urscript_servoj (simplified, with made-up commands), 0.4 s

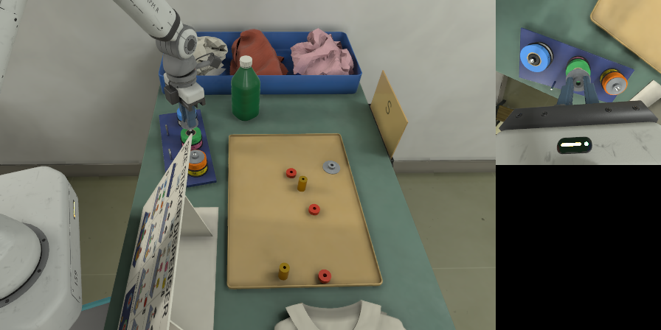R joints -39 37 109 0 34 20, 457 317 100, 0 0 -100, 32 -95 0, 18. Torso joints 489. Base. Camera 365 -398 720, 22 62 -75, 95 -32 1
servoj([-0.6757, 0.6376, 1.9060, -0.0065, 0.5971, 0.3522])
rq_move(214)
set_torso([0.489])
set_base([0.000, 0.000, 0.0000])

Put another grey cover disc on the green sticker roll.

servoj([-0.6764, 0.6463, 1.9090, -0.0027, 0.5855, 0.3499])
rq_move(222)
